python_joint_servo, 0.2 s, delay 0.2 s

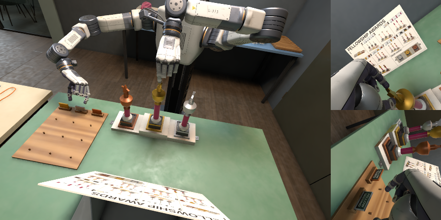R joints 76 51 -81 74 125 -57 -114, 655 -239 870, 54 19 -82, -33 94 0, 38, tips 15 10 124, 15 83 126, 6 44 74, -10 40 66, -21 39 59. L joints 125 34 -103 105 82 -89 90, 553 135 1097, 0 -1 -100, -93 -37 0, 10, tips 15 -29 124, 15 -65 125, 6 -43 74, -10 -40 66, -21 -39 59. Torso joints 620. Base. Camera 1009 351 1417, -67 -26 -69, -46 88 12
right.servo_j([1.324, 0.882, -1.420, 1.284, 2.189, -0.999, -1.986])
right.gripper.move(0.038)
right.move_thumb(0.015, 0.010, 0.124)
right.move_index(0.015, 0.083, 0.126)
right.move_middle(0.006, 0.044, 0.074)
right.move_ring(-0.010, 0.040, 0.066)
right.move_little(-0.021, 0.039, 0.059)
left.servo_j([2.174, 0.601, -1.797, 1.838, 1.436, -1.557, 1.567])
left.gripper.move(0.010)
left.move_thumb(0.015, -0.029, 0.124)
left.move_index(0.015, -0.065, 0.125)
left.move_middle(0.006, -0.043, 0.074)
left.move_ring(-0.010, -0.040, 0.066)
left.move_little(-0.021, -0.039, 0.059)
torso.move(0.620)
base.move(0.000, 0.000, 0.000)

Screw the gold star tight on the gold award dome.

right.servo_j([1.326, 0.882, -1.421, 1.286, 2.188, -0.999, -1.984])
right.move_ring(-0.010, 0.040, 0.065)
right.move_little(-0.022, 0.039, 0.059)
left.servo_j([2.274, 0.295, -2.047, 1.558, 1.754, -1.808, 2.231])
left.gripper.move(0.011)
left.move_index(0.015, -0.066, 0.125)
left.move_little(-0.022, -0.039, 0.059)
